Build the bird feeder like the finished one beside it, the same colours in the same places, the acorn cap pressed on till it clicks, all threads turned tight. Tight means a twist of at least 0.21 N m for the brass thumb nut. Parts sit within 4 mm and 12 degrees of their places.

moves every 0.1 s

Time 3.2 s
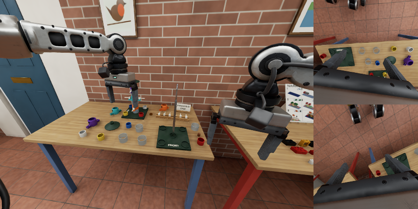C525 R553558302500600500408500540110e606515254 L465548351500600500408500540110e414494300

L500500500500500500460
L498496509506498499500
L494490524515495496500
L489480540525492493500
L485471553533491491500
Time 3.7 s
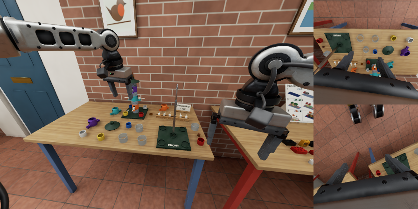C525 R553558302500600500408500540110e606515254 L462541363506596527405497531070e410494297

L483464558538494491500
L482458557540498491500
L482453553541502493500
L483450548543507496500
L487450538544512502500
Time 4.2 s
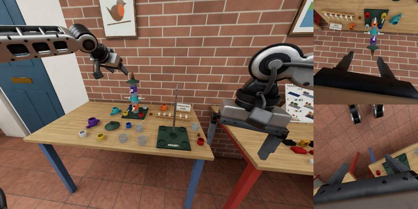C525 R553558302500600500408500540110e606515254 L453518391519551584405487529070e398501291

L492454526544515508500
L499462513542517513500
L506471502539518518500
L511482493537518522500
L516492485536518525500
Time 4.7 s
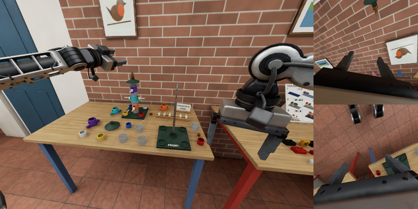C525 R553558302500600500408500540110e606515254 L454502395540498591424443532070e389518289

L519501478534517527500
L521509472533517528500
L522517468532517529500
L522524465532516530500
L521531462531516530500
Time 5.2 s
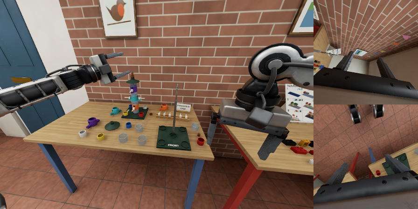C525 R553558302500600500408500540110e606515254 L467510378576480561479402494070e384534286

L519539461530517531500
L515545461530517532500
L511550462529516532500
L505554465528516532500
L499557469527517534500
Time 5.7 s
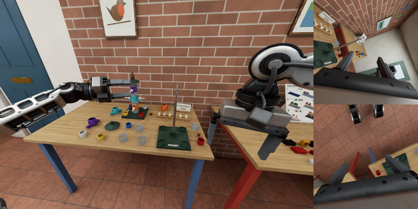C525 R553558302500600500408500540110e606515254 L472536358595507530524422443070e383549282

L491558475526516536500
L482559481524514537500
L469556490521511539500
L457551501519507541500
L454538508514502537500
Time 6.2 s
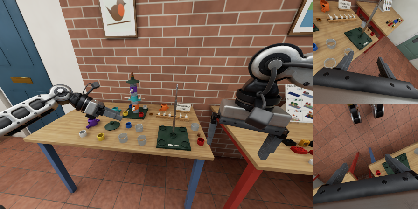C525 R553558302500600500408500540110e606515254 L457565352575561525546479414070e382553278

L458523511509497528512
L471515511506496517500
L486516510503497507500
L494526512502497500500
L493539517503497497500e500507495
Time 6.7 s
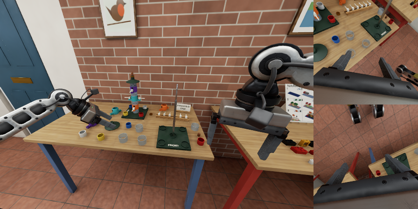C525 R553558302500600500408500540110e606515254 L446577358561572534553496415082e382554277

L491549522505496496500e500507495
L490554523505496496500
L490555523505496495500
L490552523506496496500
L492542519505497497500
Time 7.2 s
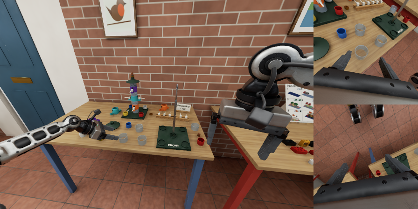C525 R553558302500600500408500540110e606515254 L441606370563564545558499419082e384559277

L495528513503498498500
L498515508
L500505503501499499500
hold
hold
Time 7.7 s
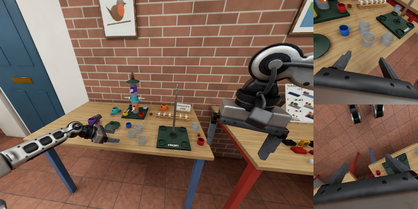C525 R553558302500600500408500540110e606515254 L440611373563561547560500420082e386565278

hold
hold
L507500505
L515501512
L527502521e518516521
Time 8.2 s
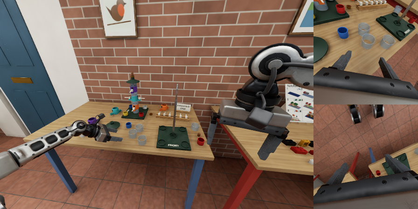C525 R553558302500600500408500540110e606515254 L444612376563561547560500420082e388566281

L536504527e527523527
L537512527e532524528
L532519523e531521523
L524519517e526517517
L517515512
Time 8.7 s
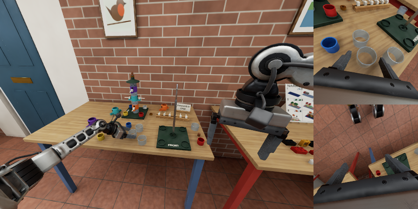C525 R553558302500600500408500540110e606515254 L461619388564561547559500420082e403578294

L509509507
L503504503500499500469
L500501501
hold
hold
L500500500
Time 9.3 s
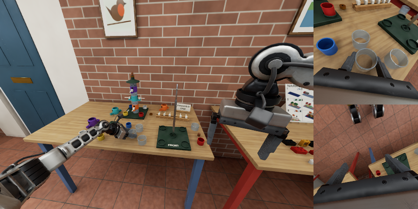C525 R553558302500600500408500540110e606515254 L462621390563561547560500420055e406579295

L500493500
L501482500
L503464500
L507450500
L516443499499501500500
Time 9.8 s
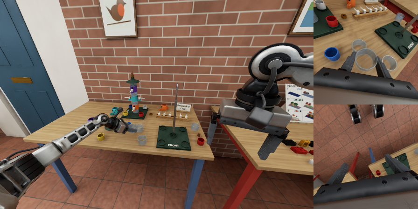C525 R553558302500600500408500540110e606515254 L463610390563561548560500420055e403574296

L525443499
L532445499500500500500
L535446498
L537447498
L537447499
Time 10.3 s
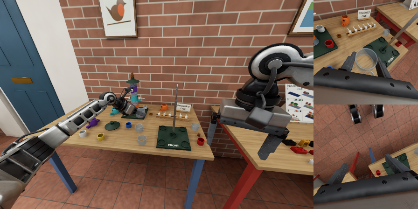C525 R553558302500600500408500540110e606515254 L481577389563562547560500420055e408566306

L537447499
L537447498
L537447498
L536447499
L536447499
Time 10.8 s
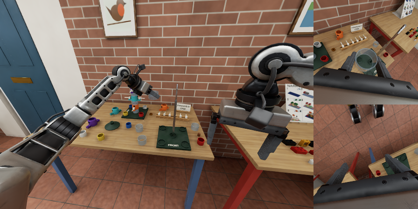C525 R553558302500600500408500540110e606515254 L500548388563562547560500420055e425556320

L537448498
L537451498
L538457498
L537475498e537480506
L536494498
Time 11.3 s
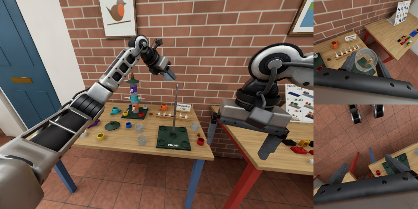C525 R553558302500600500408500540110e606515255 L521525387563562547560500420055e446540326

L529515499
L521529499
L511544500
L504553500
L499557500
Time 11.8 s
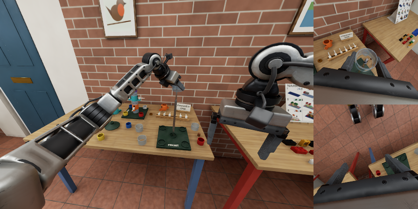C525 R553558302500600500408500540110e606515254 L530540387563562547560500420055e448550325

L499557499
L500557500
L500558500
L499558500
L499558500
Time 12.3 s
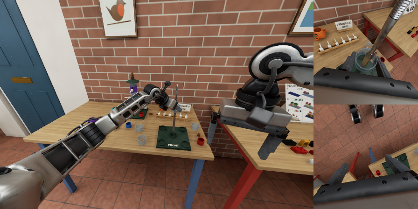C525 R553558302500600500408500540110e606515254 L530574387563562547560500420055e442566320

L500557499
L500557500
L500556500
L500553499
L500542499
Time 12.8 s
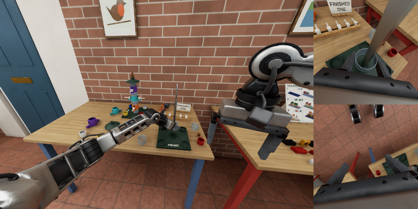C525 R553558302500600500408500540110e606515254 L530602386563562547560500420055e441578314

L500528500
L500514500
hold
hold
hold
hold
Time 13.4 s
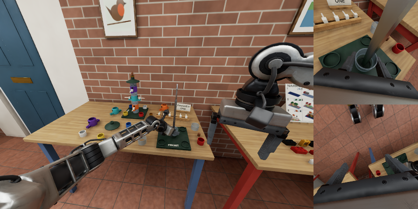C525 R553558302500600500408500540110e606515254 L530612386563562547560500420055e442580312

L499505499
L498511498
L499514498
L500512499
L500507500
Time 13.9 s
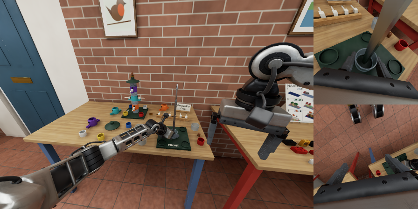C525 R553558302500600500408500540110e606515254 L530617386563562547560500420055e442582311

hold
hold
L500501500500500500523
hold
hold
hold
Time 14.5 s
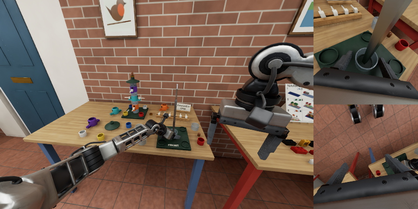C525 R553558302500600500408500540110e606515254 L530617386563562547560500420078e442582311

L497496498
L491491493
L478484488500500501500
L464478483499499502500e462496492
L449479485497498503500e454491489
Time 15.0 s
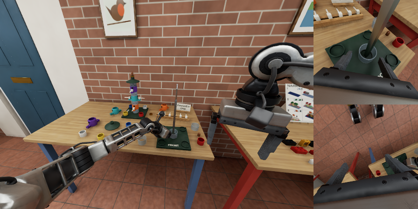C525 R553558302500600500408500540110e606515254 L521611381562563547560500420078e431581309

L439488491495497505500
L433496497494496507500
L431500499494496508500
L430500500493496508488
L431500500493496508500
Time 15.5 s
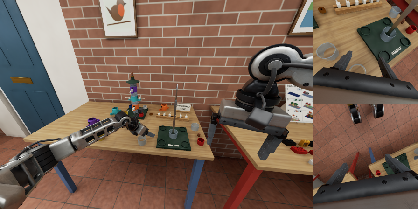C525 R553558302500600500408500540110e606515254 L485608379550574544566500425078e407571303

L431499500493495507500
L431499499493495507500
L431500499493495507500
L431500500493496507500
L431500500492496507500
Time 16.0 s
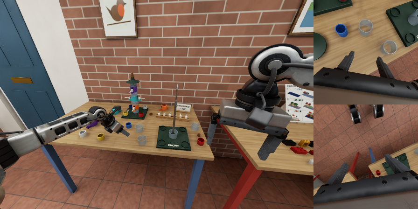C525 R553558302500600500408500540110e606515254 L448608378537585538572500431066e393557295

L431499500492495507500
L432499499493495507500
L435500499493496507500
L445500499494496506500
L462499499496497504500
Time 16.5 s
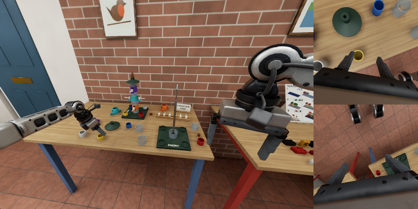C525 R553558302500600500408500540110e606515254 L416607378524593529577500436066e388550291

L478500499
L491500500499499501500
hold
hold
hold
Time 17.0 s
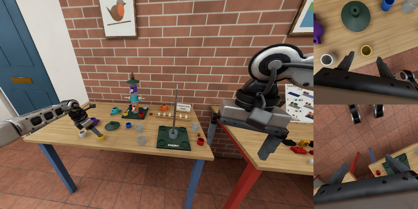C525 R553558302500600500408500540110e606515254 L408607378521594527579500438066e388549291

hold
L502506502
L504512504
L506522506500501500500
L506527508
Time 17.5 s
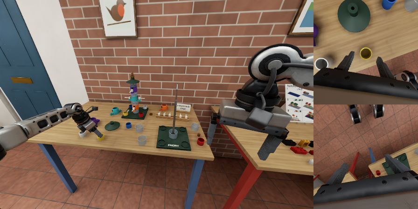C525 R553558302500600500408500540110e606515254 L410614380521594527578500438066e390553293

L505525507
L503516504
L502508502
L501504502500500500468
L500502501
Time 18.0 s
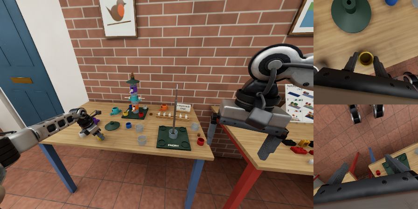C525 R553558302500600500408500540110e606515254 L411621382521594527578500438039e394558296

hold
hold
L500499500
L500491500500500500494
L501480500
L505467498
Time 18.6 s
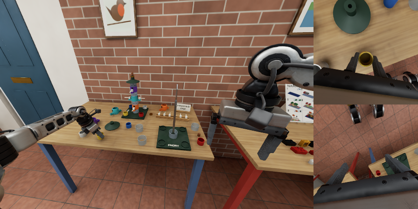C525 R553558302500600500408500540110e606515254 L411617382521594527578500437039e393556295

L512460494
L525467488500501500500
L539480481499503500500
L551491477499503500500
L559495475500503499500
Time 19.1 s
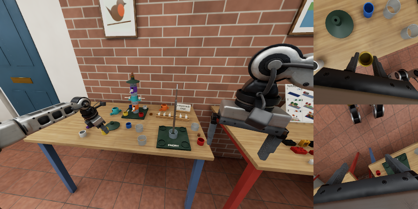C525 R553558302500600500408500540110e606515254 L424603375521594526577500436039e389550293

L563497476500504499500
L564497479500504500500
L565497482500504500500
L566497484499504499500
L566496487499504499500
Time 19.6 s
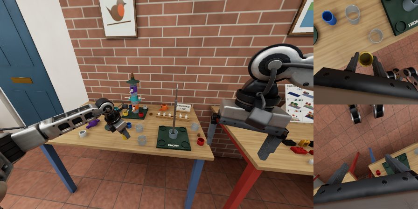C525 R553558302500600500408500540110e606515254 L462601363524594524572500430039e397559300

L566496489500505500500
L567496491500505500500
L567497493500504500500
L567497497500504500500
L567497499501504499500
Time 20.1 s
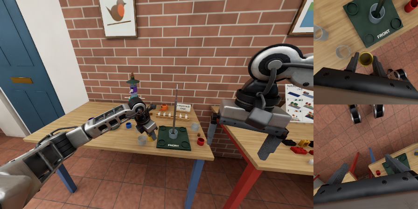C525 R553558302500600500408500540110e606515254 L494599359525594522566500425039e423569314

L567496502501504499500
L566497505500504500500
L565501509500503500500
L561507511500503499500
L549520511
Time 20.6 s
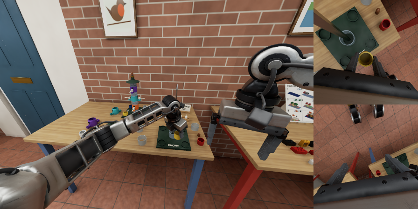C525 R553558302500600500408500540110e606515254 L533599362527594520560499420039e456566320

L536531511501501499500
L521532508501501499500
L509526505
L502515503500500500500
hold
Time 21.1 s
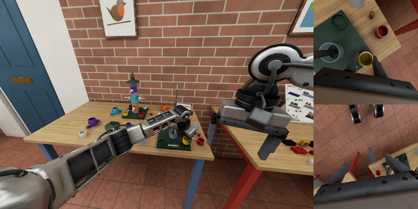C525 R553558302500600500408500540110e606515254 L544612365528594520559500420039e467568318

hold
hold
hold
L499506500
L498512500
L498514501
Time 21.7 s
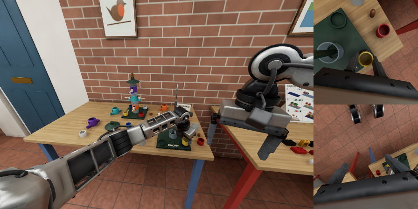C525 R553558302500600500408500540110e606515254 L544614365527594520559500419039e467569318

L499512501
hold
hold
L500503500
hold
L500503500500500500521
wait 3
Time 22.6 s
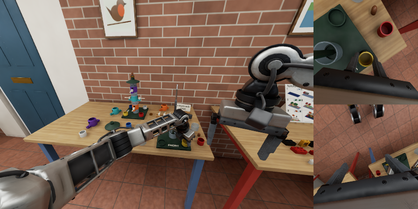C525 R553558302500600500408500540110e606515255 L544617366527594520559500419039e467570317

hold
hold
R500499499500501500500 L500497499
R503497497499506501500 L498489497
R507493493497514502500 L494479495
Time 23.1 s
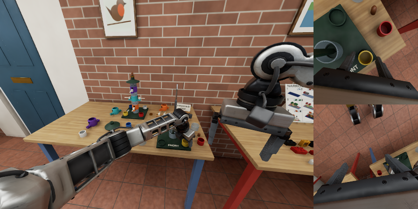C525 R554558301499600499411500546110e606515254 L543615365527594520559500420060e466570317

R512486487495527503500 L490470491501504499500
R516481482493539505500 L487467485501510498500
R519478479493546508500 L485474477501520497500e470504502
R521476478494549509500e520494463 L484485470502529495500
R521475479496550510500e520494457 L481490462502538493500
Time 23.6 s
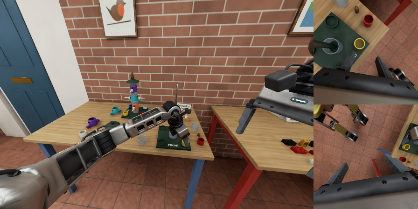C525 R563546291482598495469499595110e614512241 L535602353539591512529500404060e452570319

R521475480498551511500 L479489457501542491506
R521475481500551511500 L483491465500535493500
R522475483501551511500 L489495477500523496500
R523475484503550511500 L495498488499512498500
R524475484505550510500e507506450
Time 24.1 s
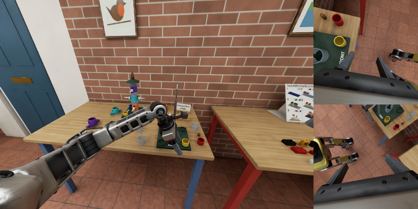C525 R575533281469592523559500581110e623514215 L528598340548587492484500401066e439572317

R526474484507551508500
R527475484509550506500
R527476484509548504500
R526478485509544503500
R519483489507533502500
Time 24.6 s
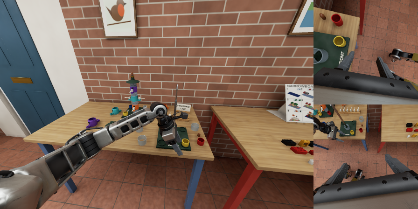C525 R589520273496583555600500507110e623518196 L528599340548587492484500401066e439572317

R512490493504520501500
R506495497501510500500
hold
hold
hold
B503500503
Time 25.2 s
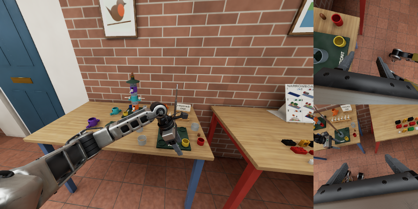C525 R591518271504582557600500494110e623518194 L528599340548587492484500401066e439572317

B510500510
B521500521
B532501532
R500501502 B542502543
L499501501 B551502551
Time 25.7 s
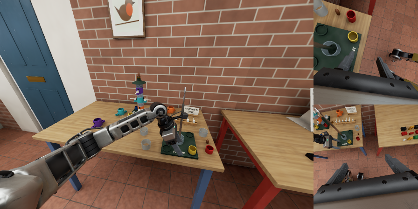C525 R591518271503582557600500494110e624518200 L528598340548587492484500401066e438572319

B558503558
B562504563
L499500501 B565504567
R499500501 B567504568
B566504568
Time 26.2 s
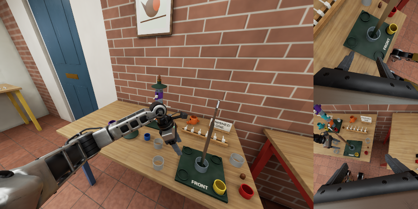C525 R591518272503582557600500494110e623518195 L528599340548587492484500401066e438572317

B563504565
B559504560
B553503554
B545502546
B536501537
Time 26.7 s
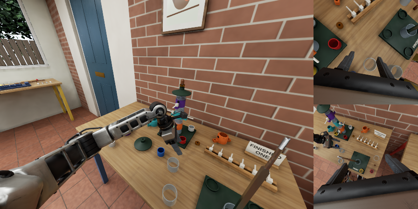C525 R591518272503582557600500494110e623517194 L528599340548587492484499401066e438572317

R500499498 L501499499 B526501526
R500499498 L501500499 B514500515
R500499497501500500500 L501500498 B504500504
B500500493
B499500484
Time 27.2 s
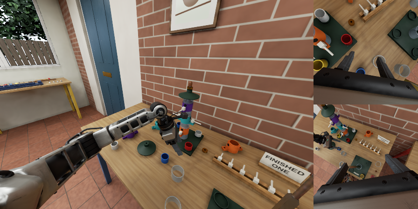C525 R591518271503582557600500494110e623518194 L529599340548587492484500401066e439572317

L500500501 B500500475
L501500500 B500500467
B501500458
B501500450
R501500499 B500500443
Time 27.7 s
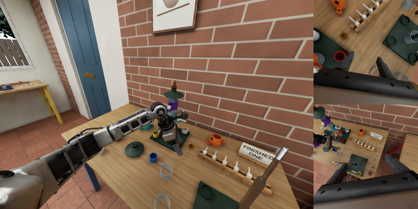C525 R591518271503582557600500494110e623518194 L529599340548587492484499401066e439572317

B500500437
B500500431
L501500500 B500500427
B500500423
B500500420
